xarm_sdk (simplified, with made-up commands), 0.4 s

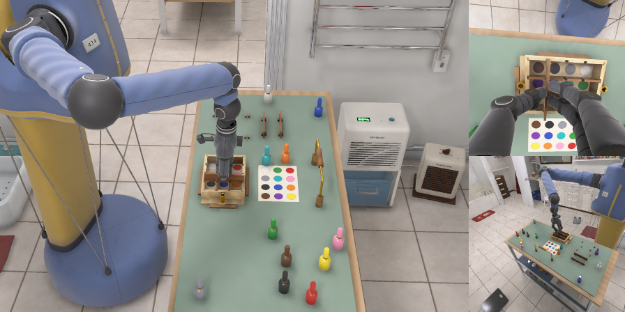R 656 -206 90, -6 3 -100, -29 96 5, 0, tips 0 -11 176, 15 11 178, -15 11 178. Base. Camera 1114 -1448 1309, -24 71 -66, 95 32 0
arm.set_servo_cartesian([656.4, -205.9, 90.3, 177.2, -3.0, -163.0])
arm.set_gripper_position(0)
arm.move_thumb(0.0, -11.3, 176.1)
arm.move_index(15.2, 10.8, 177.9)
arm.move_middle(-15.2, 10.6, 177.9)
base.move(0.0, 0.0, 0.0)

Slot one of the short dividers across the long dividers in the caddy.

arm.set_servo_cartesian([653.7, -206.2, 81.5, 176.9, 0.5, -163.0])
arm.move_thumb(0.0, 3.4, 169.0)
arm.move_index(15.2, -0.5, 173.4)
arm.move_middle(-15.2, -1.8, 172.6)
